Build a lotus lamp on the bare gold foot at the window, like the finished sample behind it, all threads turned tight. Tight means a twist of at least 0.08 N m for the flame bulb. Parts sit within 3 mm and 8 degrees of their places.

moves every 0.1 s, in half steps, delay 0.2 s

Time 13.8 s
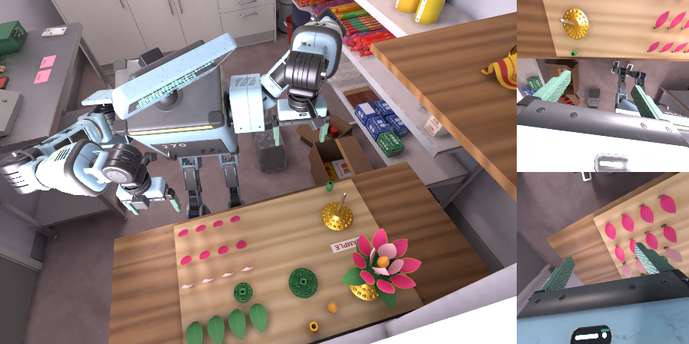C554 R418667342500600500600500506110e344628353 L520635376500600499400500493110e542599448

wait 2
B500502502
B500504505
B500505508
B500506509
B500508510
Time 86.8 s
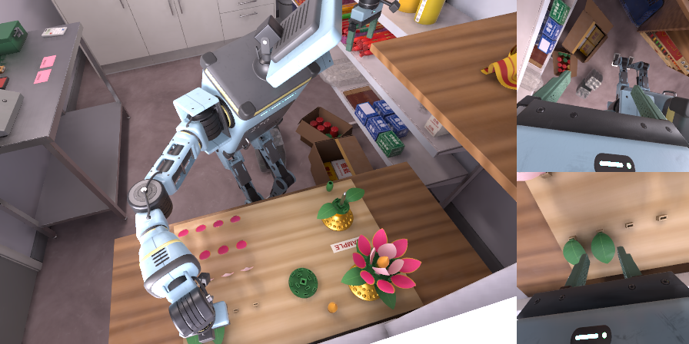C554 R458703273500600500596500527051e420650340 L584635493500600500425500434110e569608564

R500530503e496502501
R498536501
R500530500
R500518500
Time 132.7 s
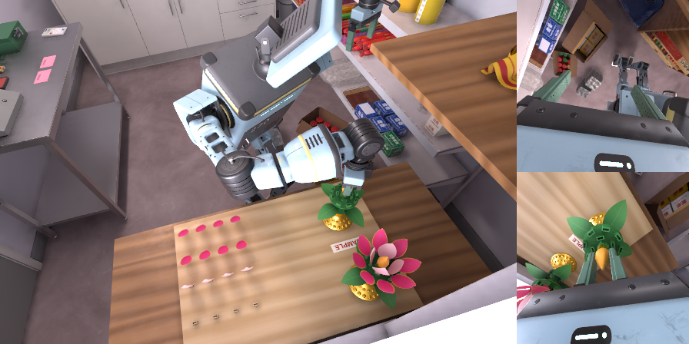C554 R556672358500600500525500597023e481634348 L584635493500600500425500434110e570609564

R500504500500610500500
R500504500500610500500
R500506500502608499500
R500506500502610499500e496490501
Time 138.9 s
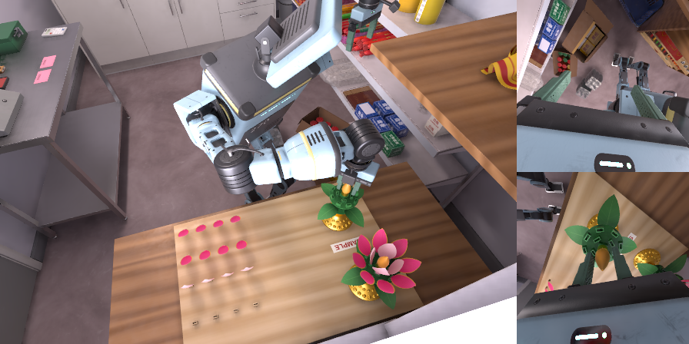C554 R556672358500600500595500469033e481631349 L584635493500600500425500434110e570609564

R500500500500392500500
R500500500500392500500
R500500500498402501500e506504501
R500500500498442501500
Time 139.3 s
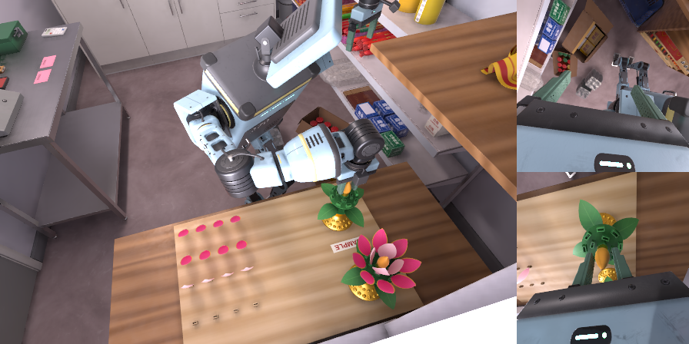C554 R556672358500600500587500549033e481634348 L584635493500600500425500434110e570609564

R500500500500482500500
hold
R502500499500500500487
hold
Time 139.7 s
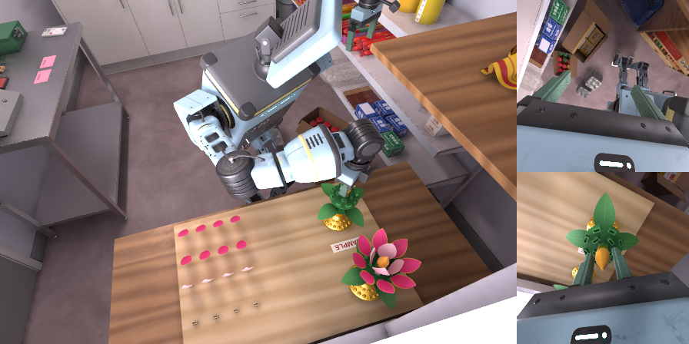C554 R556672358500600500564500577033e481634348 L584635493500600500425500434110e570609564

hold
hold
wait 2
R500500500500546500500
R500502500500592500500
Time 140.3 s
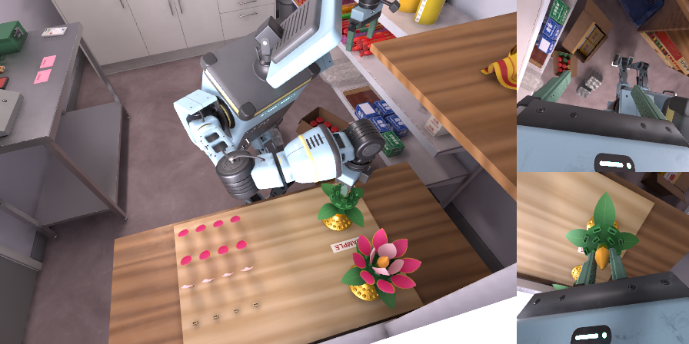C554 R556672358500600500564500577024e481634348 L584635493500600500425500434110e570609564

R500502500500608500500
R501504502500608500500e495484504
R501504502502610499500
R501506502502608499500
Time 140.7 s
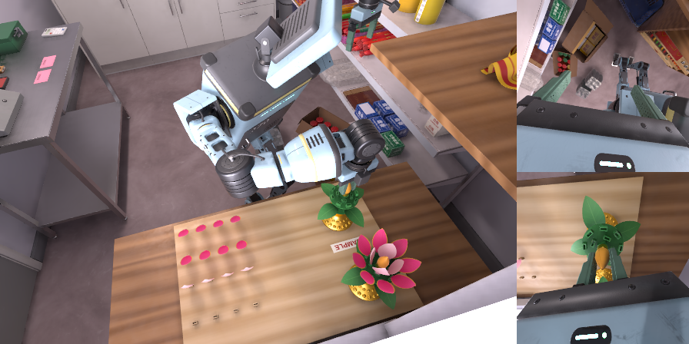C554 R556672358500600500598500522024e481631349 L584635493500600500425500434110e570609564

R501506502500608500500
R501506502500608500500
R503506500499608498500
R504506502499608498500e497484505
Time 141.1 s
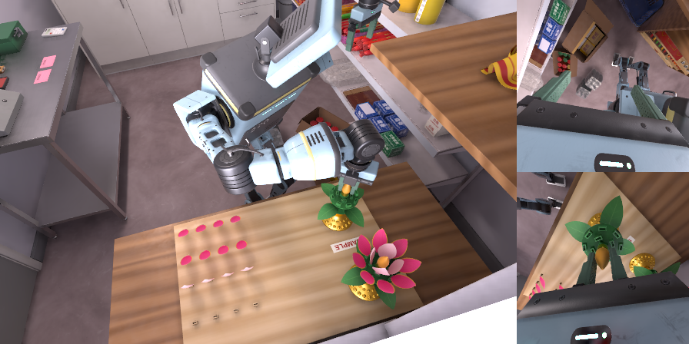C554 R555672358500600500582500443024e480629349 L583635493500600500425500434110e570609564

R503506500499608498500
R503506500499608498500
R504506499499608498500
R504506499499610498500e499480508
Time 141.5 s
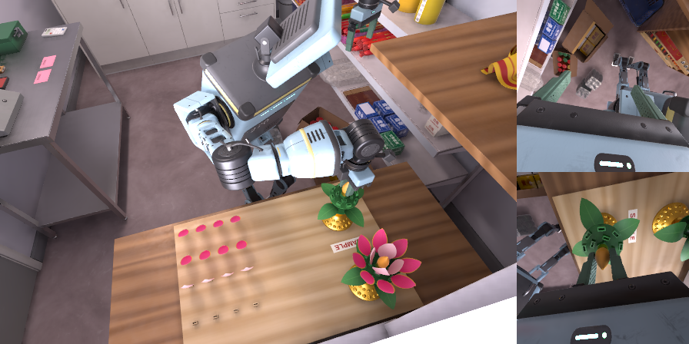C554 R555672358500600500514500401024e480626350 L583635493500600500425500434110e570609564

R504506499499608498500
R503506497500610500500
R503506497500610500500
R503506497499608498500
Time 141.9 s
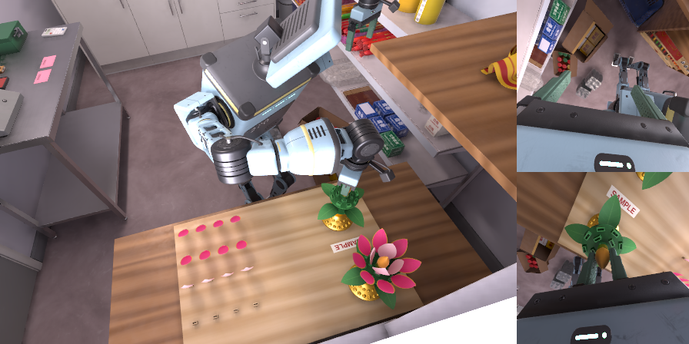C554 R555672358500600500436500423024e479622352 L583635493500600500425500434110e570609564

R503506497499608498500e499478511
R503506497500608500500
R502506496500610500500
R500508497500610500500
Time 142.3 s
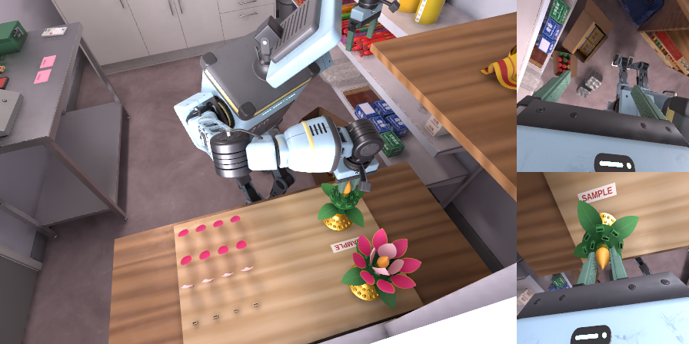C554 R556672358500600500400500495024e479617354 L583635493500600500425500434110e570609564

R500508497500610500500
R500508497500602500500
R500508497500562500500
R499508498498522501500
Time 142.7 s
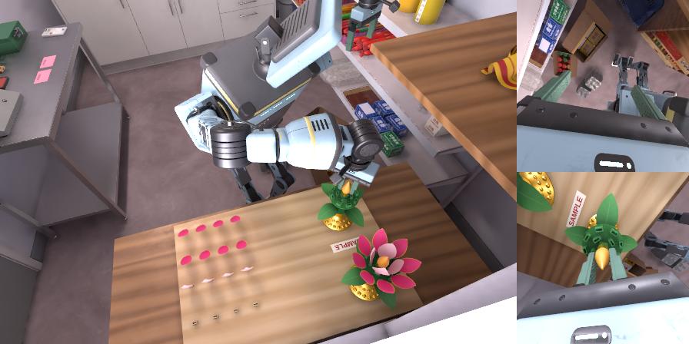C554 R556672358500600500428500570024e479613357 L584635493500600500425500434110e570609564

hold
hold
R500500500500500500500
hold
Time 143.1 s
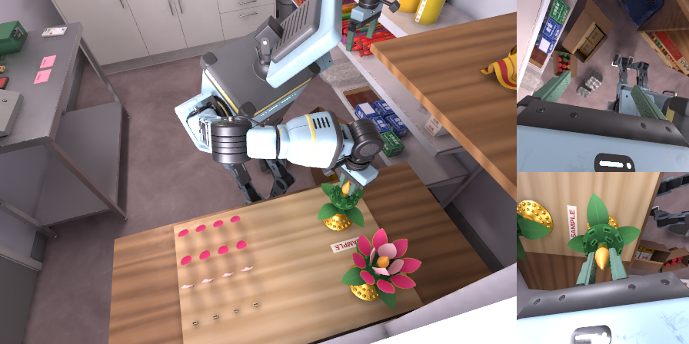C554 R556672358500600500443500582024e479613357 L584635493500600500425500434110e570609564

hold
hold
R500500500500500500510
R500500500500500500509
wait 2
R500500500500496500500
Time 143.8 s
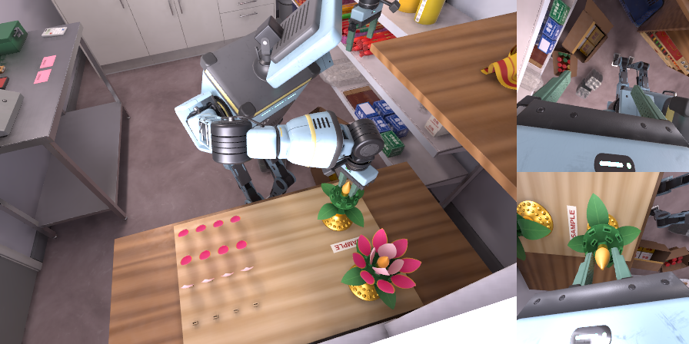C554 R556672358500600500443500582033e479613357 L584635493500600500425500434110e570609564

R499502498500460500500
R499504498500418500500
R499504498500394500500
R499502498500390500500
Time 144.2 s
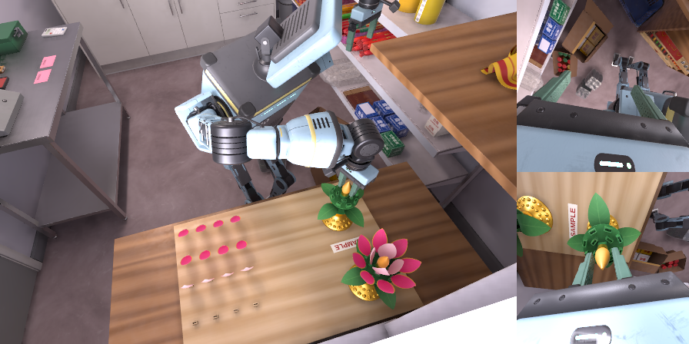C554 R556672358500600500427500569033e479615356 L584635493500600500425500434110e570609564

R500500500500390500500
R502498499500390500500e501516492
R500498500498390501500
R500498500500392500500
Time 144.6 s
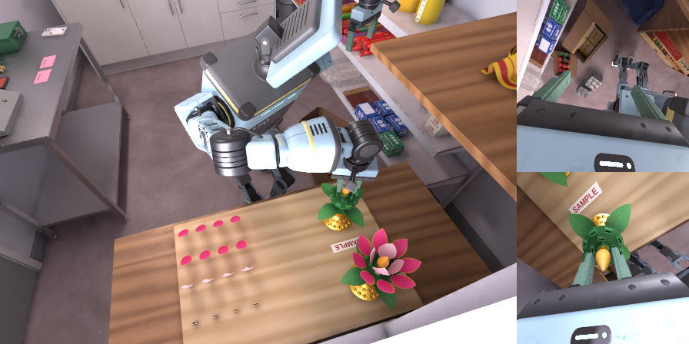C554 R556673358500600500400500492033e479620353 L584635493500600500425500434110e570609564

R500500500501390502500
R500500500500390500500
R501502502500392500500e501514494
R500500500500390500500
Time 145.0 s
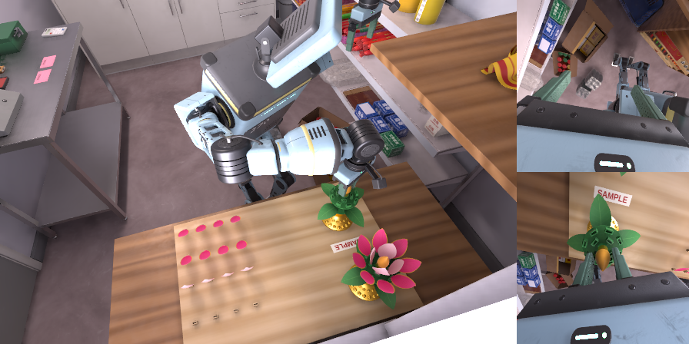C554 R556672358500600500439500421033e479624351 L584635493500600500425500434110e570609564

R500500500500390500500
R500500500500388500500
R500500500500390500500
R500500500500390500500e503508497
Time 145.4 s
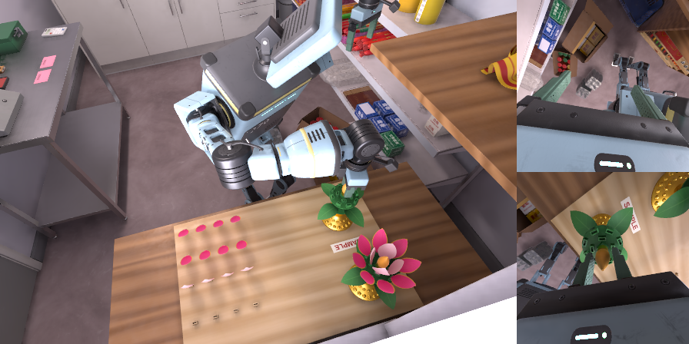C554 R556673358500600500517500402033e480628349 L584635493500600500425500434110e570609564

R500502500500392500500
R500500500500392500500
R500500500498390501500
R500500500500390500500
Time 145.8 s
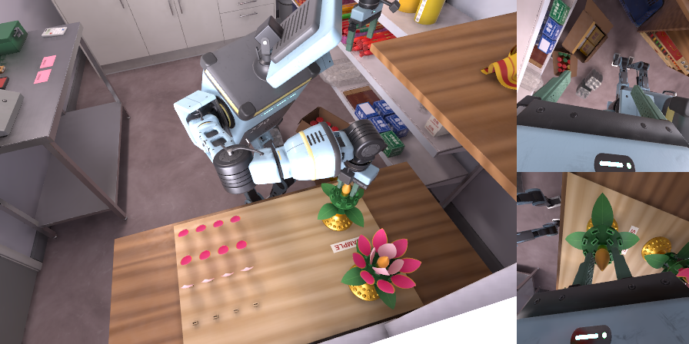C554 R556673358500600500585500447033e480631349 L584635493500600500425500434110e570609564

R500500500500390500500
R500500500500390500500e502506499
R500500500498390501500
R500500500498394501500
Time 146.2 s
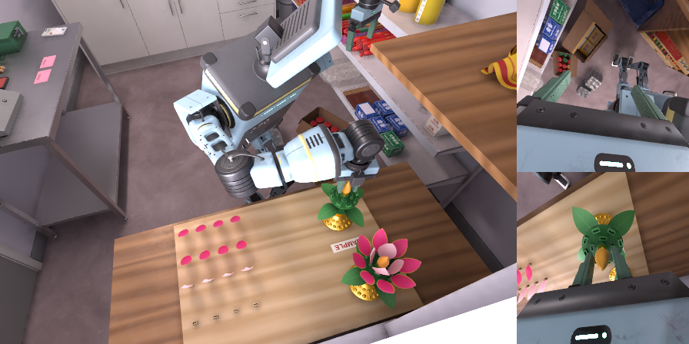C554 R556673358501600500596500528033e481633348 L584635493500600500425500434110e570609564

R500500500500426500500
R500500500500470500500
hold
R500500500501500502487
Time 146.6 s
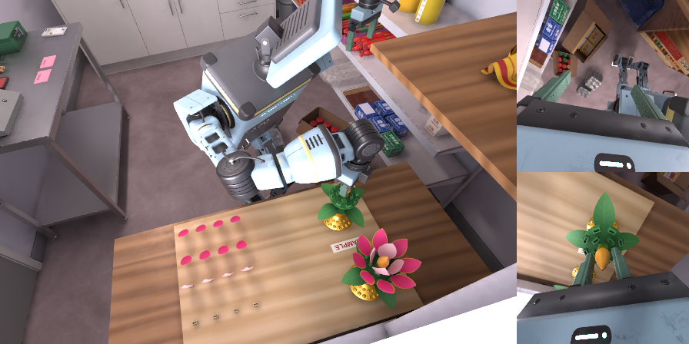C554 R556672358501600500561500579033e481635348 L584635493500600500425500434110e570609564

hold
hold
hold
hold
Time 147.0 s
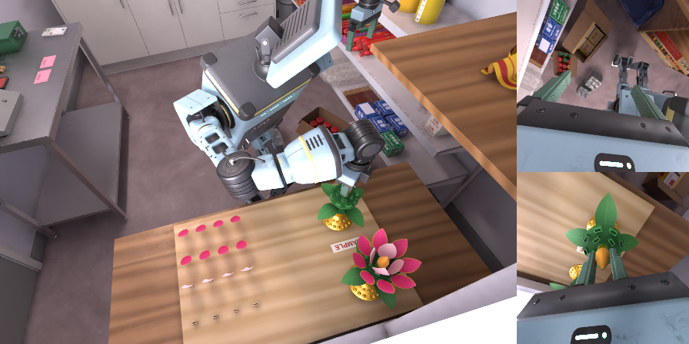C554 R556672358500600500560500580023e482635348 L584635493500600500425500434110e570609564

hold
R500502500500548500500
R500502500500594500500
R500504500500608500500e497486503
R500504500500610500500
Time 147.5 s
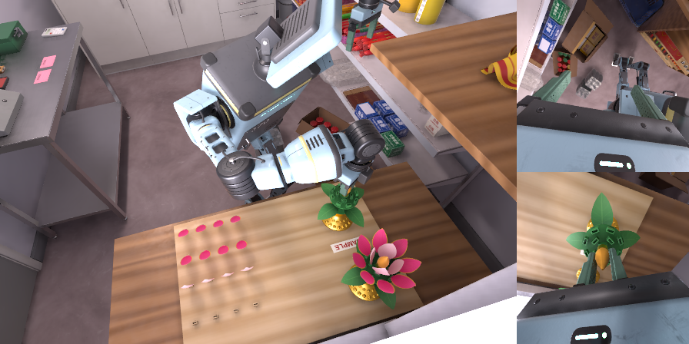C554 R556672358500600500584500554023e482634348 L584635493500600500425500434110e570609564

R500506500499610498500
R501506502499610498500
R501506502500610500500
R503506500500610500500e498488504
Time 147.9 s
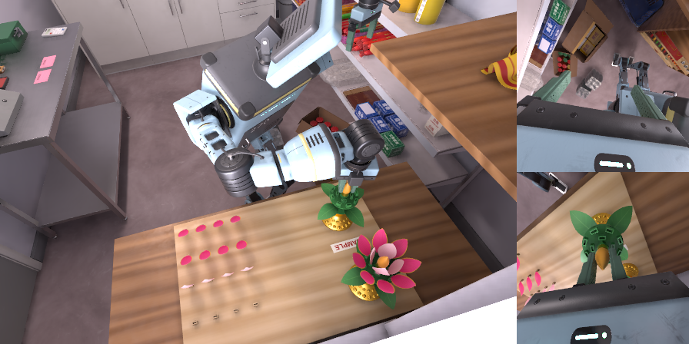C554 R556672358500600500597500474023e481631348 L584635493500600500425500434110e570609564

R503506500500608500500
R503506500499608498500
R503506500499610498500e497482505
R503506500500610500500
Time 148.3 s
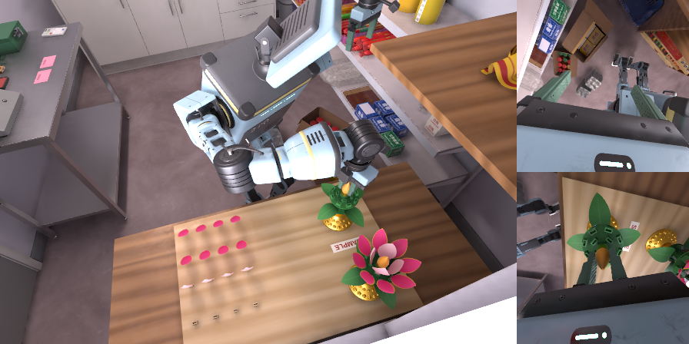C554 R555672358500600500545500411023e480629349 L583635493500600500425500434110e570609564

R503506500500610500500
R503506500499608498500
R502508499499610498500
R503508497499610498500e498482507
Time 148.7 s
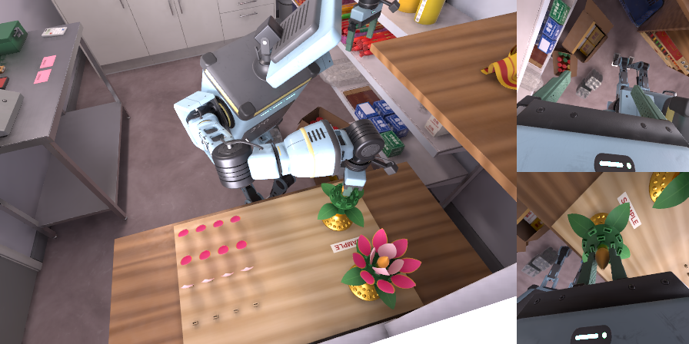C554 R555672358500600500465500406023e480625350 L583635493500600500425500434110e570609564

R503508497500610500500e499482508
R503508497500608500500e499484508
R502508499500608500500e499482508
R502508499500610500500
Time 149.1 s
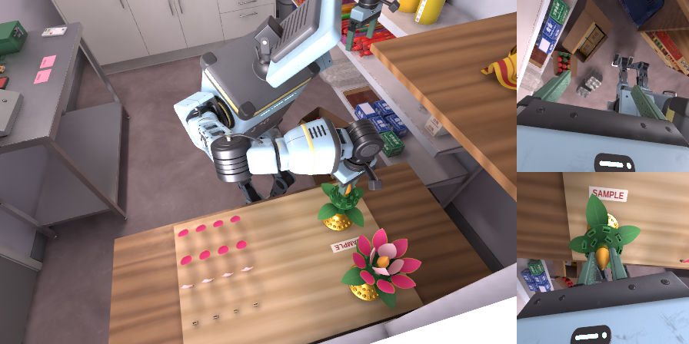C554 R556672358500600500407500464023e479621352 L583635493500600500425500434110e570609564

R502508499498610501500
R500508497498610501500
R500508497500610500500
R500508497500602500500
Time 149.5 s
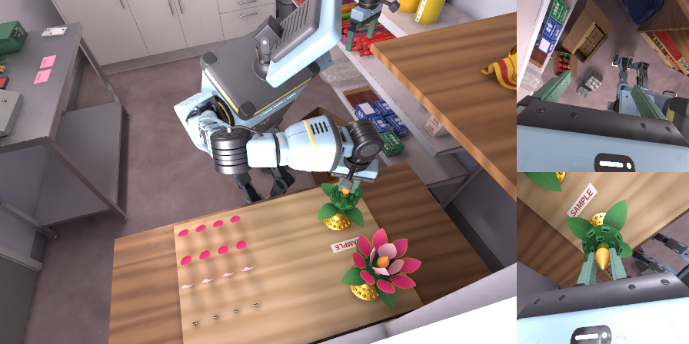C554 R556672358500600500411500545023e479617354 L584635493500600500425500434110e570609564

R500508497498564501500
hold
hold
R499508498500500500500
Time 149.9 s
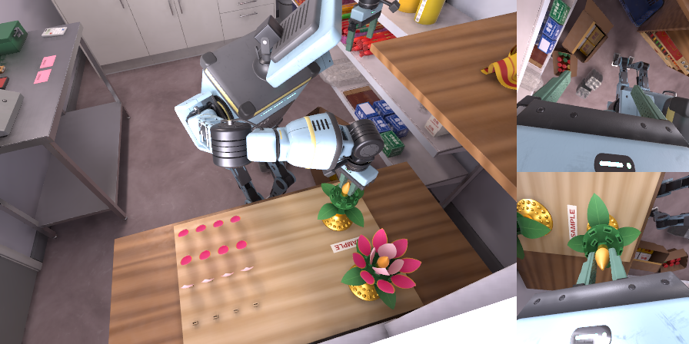C554 R556672358500600500443500582023e479614356 L584635493500600500425500434110e570609564

hold
hold
R500500500500500500500
hold
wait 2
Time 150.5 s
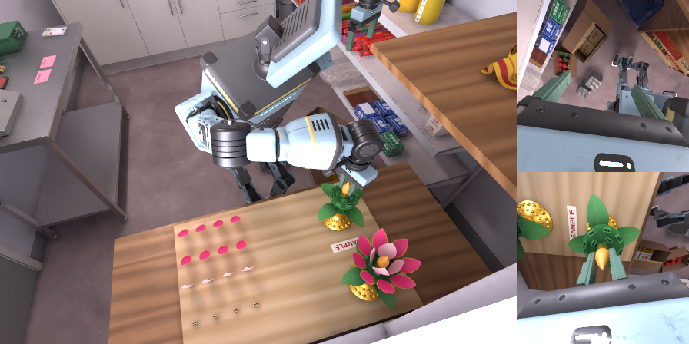C554 R556672358500600500444500583023e479614356 L584635493500600500425500434110e570609564

R500500500500500500510
hold
hold
hold
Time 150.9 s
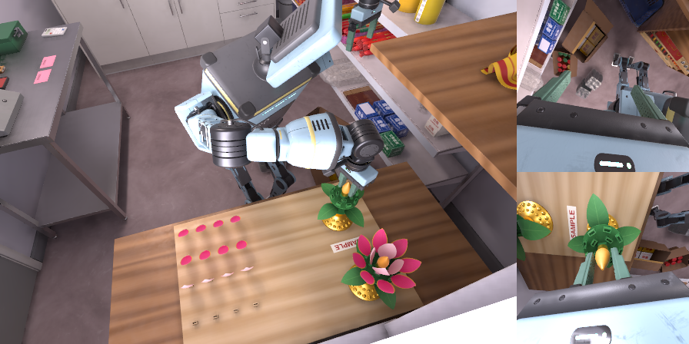C554 R556672358500600500444500583033e479614356 L584635493500600500425500434110e570609564

R500500500500496500500
R499502498500462500500
R500506497500422500500
R502504499500402500500
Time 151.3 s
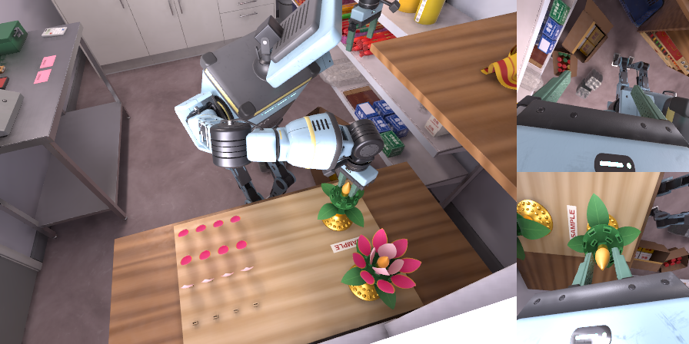C554 R556673358500600500434500575033e479615356 L584635493500600500425500434110e570609564

R500500500500400500500
R500498500500398500500
R500500500500398500500
R500500500500398500500e501512494
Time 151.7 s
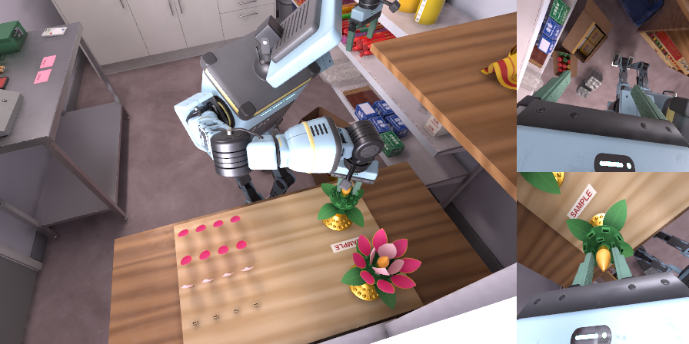C554 R556673358500600500400500509033e479620353 L584635493500600500425500434110e570609564

R500500500500396500500
R500500500500398500500
R500500500500398500500
R500500500500398500500
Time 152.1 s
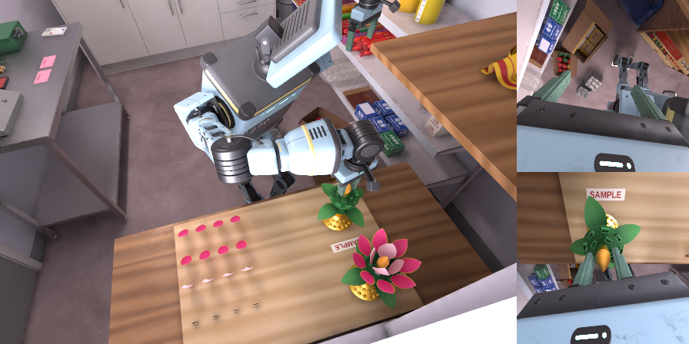C554 R556673358500600500423500436033e479623351 L584635493500600500425500434110e570609564

R500500500500398500500
R500500500500398500500e502510496
R500500500500398500500
R500500500500398500500
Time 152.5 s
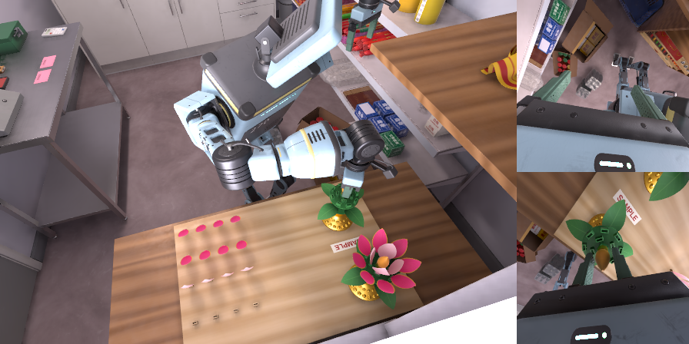C554 R556673358500600500490500401033e480627350 L584635493500600500425500434110e570609564

R500502500500400500500
R500500500500398500500
R500500500500398500500e503510497
R500500500500396500500
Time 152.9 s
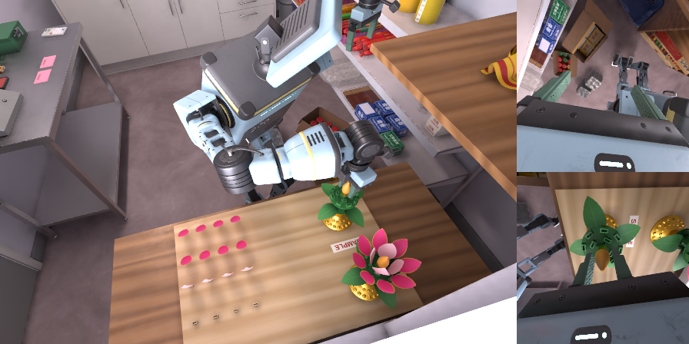C554 R556673358500600500562500422033e480630349 L584635493500600500425500434110e570609564

R500500500500398500500
R500500500500398500500
R500500500500398500500e504506499
R500500500498396501500
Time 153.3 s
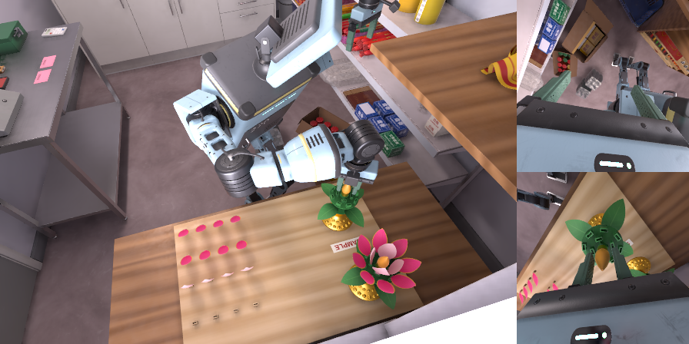C554 R556673358500600500599500488033e481633348 L584635493500600500425500434110e570609564

R500500500498398501500
R500500500500398500500
R500500500500400500500
R500500500500432500500
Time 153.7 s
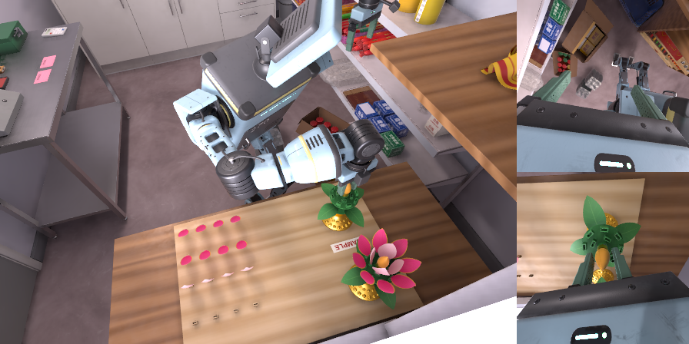C554 R556673358500600500579500561033e481635348 L584635493500600500425500434110e570609564

R500500500500474500500
hold
R500500500500500500487
hold
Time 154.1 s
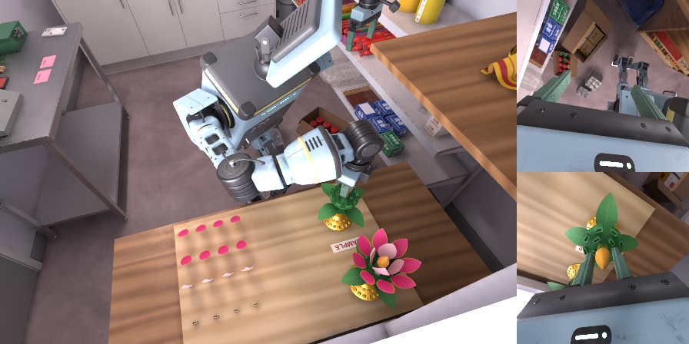C554 R556673358501600500557500582033e482636347 L584635493500600500425500434110e570609564

hold
hold
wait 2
R500502500500542500500
R500502500500586500500e500488503
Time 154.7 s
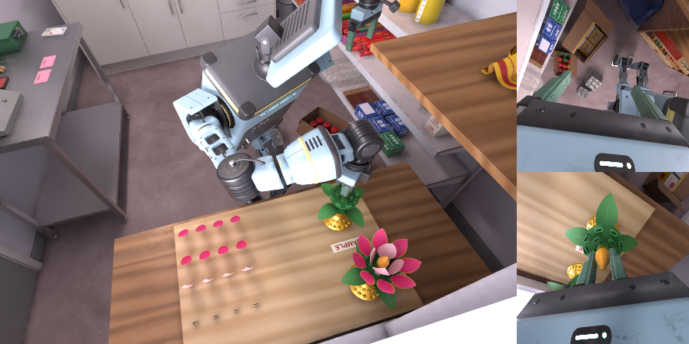C554 R556673358501600500557500582024e482636347 L584635493500600500425500434110e570609564

R500504500500602500500
R500504500500602500500
R500506500502602499500
R501506502502602499500e496490501
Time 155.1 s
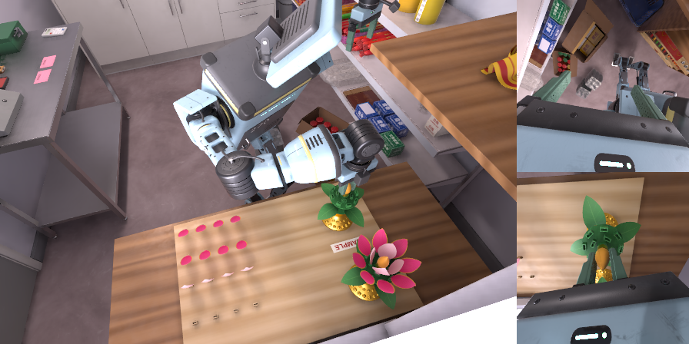C554 R556673358500600499597500526024e481634348 L584635493500600500425500434110e570609564

R501506502500602500500
R503506500500602500500
R503506500502602499500
R503506500500600500500e498488504
